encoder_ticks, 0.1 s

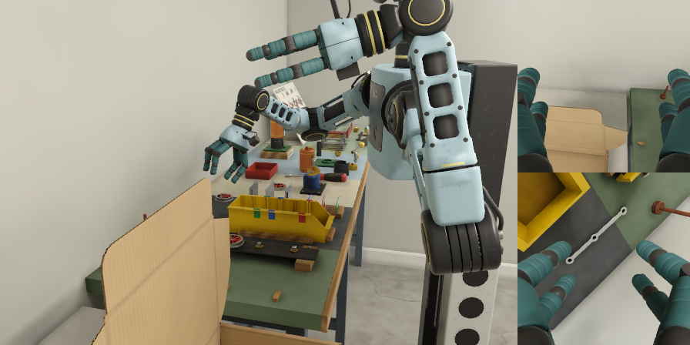R joints 49 40 -46 116 56 -87 14, 507 -105 1013, 39 29 -87, 63 60 48, 58, tips 19 -37 131, 19 37 131, -19 37 131, -19 -37 131. L joints -3 57 79 140 -90 95 -76, 338 400 1325, 95 -8 -29, -10 -99 -4, 112, tips 19 66 131, 19 -66 131, -19 -66 131, -19 66 131. Torso joints 736. Base. Camera 289 1081 1366, 9 -95 -28, -100 -9 -1
2600,2506,1522,3367,2687,1061,2205,58,19,-37,131,19,37,131,-19,37,131,-19,-37,131,2017,2692,2945,3644,1025,3129,1185,112,19,66,131,19,-66,131,-19,-66,131,-19,66,131,736,0,0,2048

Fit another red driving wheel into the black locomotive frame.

2508,2696,1586,3461,2696,1187,2071,58,19,-37,131,19,38,131,-19,38,132,-19,-37,131,2017,2692,2944,3644,1024,3129,1186,112,19,66,131,19,-66,131,-19,-66,131,-19,66,131,736,0,0,2048
